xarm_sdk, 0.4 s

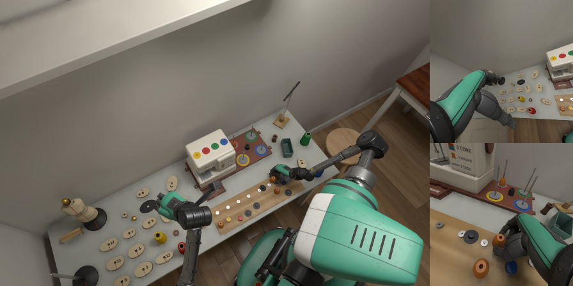R 340 -309 29, 17 38 -91, 92 -40 1, 16, tips 15 24 124, 15 66 125, 7 44 73, -10 40 65, -21 40 59. L 463 206 617, 0 0 -100, -100 0 0, 96, tips 15 12 123, 21 -106 124, 4 -106 125, -13 -107 122, -28 -104 102. Base. Camera 195 312 1507, 32 -36 -88, -79 -62 -4
right.set_servo_cartesian([339.8, -308.6, 28.6, 179.6, -24.5, 66.6])
right.set_gripper_position(142)
right.move_thumb(14.9, 24.0, 124.3)
right.move_index(15.1, 66.1, 125.1)
right.move_middle(6.6, 43.9, 73.0)
right.move_ring(-9.7, 40.3, 65.2)
right.move_little(-21.1, 39.6, 58.7)
left.set_servo_cartesian([462.6, 205.7, 617.4, 180.0, 0.0, -90.0])
left.set_gripper_position(850)
left.move_thumb(15.0, 12.0, 123.1)
left.move_index(21.1, -105.7, 124.2)
left.move_middle(4.0, -106.2, 125.3)
left.move_ring(-12.5, -106.9, 121.5)
left.move_little(-28.1, -104.4, 102.2)
base.move(0.0, 0.0, 0.0)

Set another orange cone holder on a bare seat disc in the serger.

right.set_servo_cartesian([347.9, -313.3, 53.7, 179.6, -24.5, 66.6])
right.set_gripper_position(3)
right.move_thumb(16.9, 41.5, 119.3)
right.move_index(18.1, 50.7, 120.2)
right.move_middle(6.6, 43.9, 68.9)
right.move_ring(-9.7, 40.1, 61.1)
right.move_little(-20.9, 39.7, 54.6)
left.set_servo_cartesian([462.7, 205.6, 617.5, 180.0, 0.0, -90.0])
base.move(-0.1, -0.2, 0.0)
